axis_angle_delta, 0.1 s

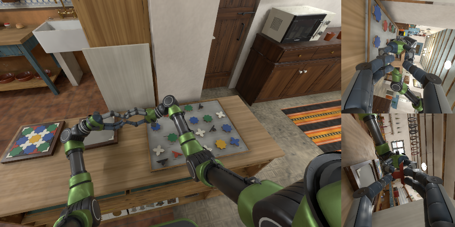R 619 95 949, -15 97 20, 7 -19 98, 23, tips 0 -21 145, 12 20 146, -12 19 147. L 614 124 956, 14 -97 -19, 6 -18 98, 16, tips 0 18 145, 12 -16 146, -12 -16 146. Base. Head -12 47. Camera 113 -16 1499, 66 -14 -73, -21 -98 0

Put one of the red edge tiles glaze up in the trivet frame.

right position: 0.0 0.0 0.0; gripper: 1.5; thumb: 0.0 0.4 0.0; index: 0.0 -0.5 0.0; middle: 0.0 -0.4 0.0
left position: 0.0 0.0 0.0; gripper: 0.1; thumb: 0.0 -1.3 -0.5; index: 0.0 1.0 -0.4; middle: 0.0 1.0 -0.4
base: 0.0 0.0 0.0
